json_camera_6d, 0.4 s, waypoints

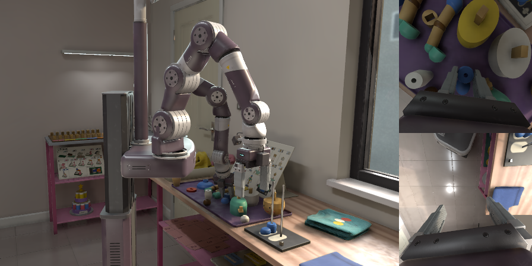R 154 164 1048, -2 99 15, 78 -8 62, 94. L 136 299 1736, 19 86 48, 87 8 -49, 37. Base. Camera 606, 1 -99 -15
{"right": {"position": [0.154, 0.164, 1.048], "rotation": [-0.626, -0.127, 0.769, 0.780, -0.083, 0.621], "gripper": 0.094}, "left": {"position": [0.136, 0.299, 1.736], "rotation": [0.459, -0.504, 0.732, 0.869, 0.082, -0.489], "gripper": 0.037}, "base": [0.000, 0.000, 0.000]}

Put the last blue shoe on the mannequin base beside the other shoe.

{"right": {"position": [0.154, 0.163, 1.048], "rotation": [-0.626, -0.127, 0.769, 0.780, -0.084, 0.621], "gripper": 0.094}, "left": {"position": [0.141, 0.209, 1.680], "rotation": [0.511, -0.499, 0.700, 0.833, 0.089, -0.545], "gripper": 0.027}, "base": [0.000, 0.000, 0.000]}
